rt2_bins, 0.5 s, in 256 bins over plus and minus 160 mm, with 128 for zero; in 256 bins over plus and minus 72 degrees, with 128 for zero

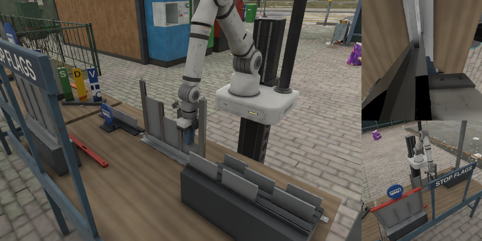R 465 -29 852, 1 1 -100, -100 1 -1, 21. Base. Camera 1111 521 1415, -64 -60 -48, -67 74 -3

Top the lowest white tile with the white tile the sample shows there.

0 128 128 137 128 128 128 190 128 128 128
